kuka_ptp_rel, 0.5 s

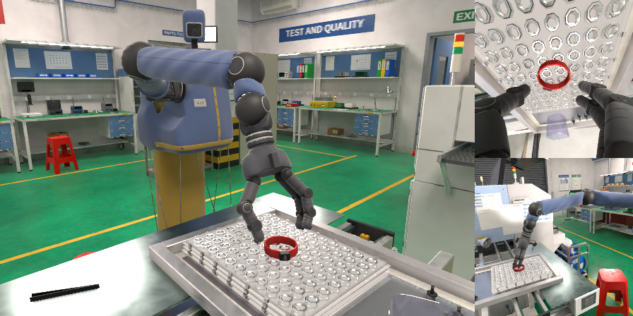R joints 103 37 -116 51 -60 8 37, 1105 -548 100, 40 -7 -91, 31 95 7, 88, tips 0 -56 177, 15 55 178, -15 54 178. Torso joints 698. Camera 1520 -1057 399, -72 66 -22, 68 73 0

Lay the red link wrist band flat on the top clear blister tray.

PTP_REL {A1 3.96, A2 -0.66, A3 0.98, A4 -1.21, A5 -4.54, A6 0.88, A7 -1.70}
GRIP(88.7)
